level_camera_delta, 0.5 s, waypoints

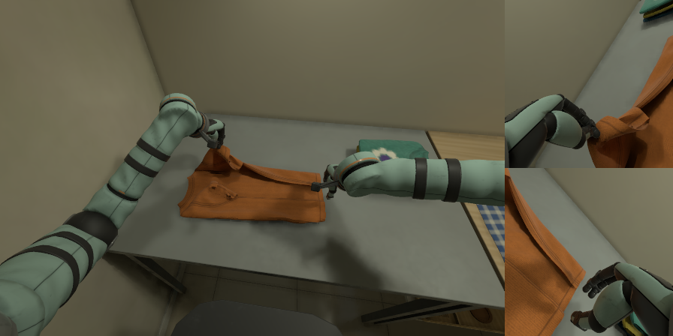R 204 529 343, -1 100 -7, 14 7 99, 31, tips 12 18 104, 18 61 105, 4 62 105. L -108 476 465, -1 100 0, -44 0 -90, 0, tips 11 -46 99, 17 -36 101, 3 -47 106. Base. Head 8 46. Camera 596, -1 78 62, 100 1 0

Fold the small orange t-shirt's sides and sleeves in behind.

R500500500500500500501t500500500i500500500m500500500 L499500508500499499500t505480486i499512492m500514492 B500500500 E500500
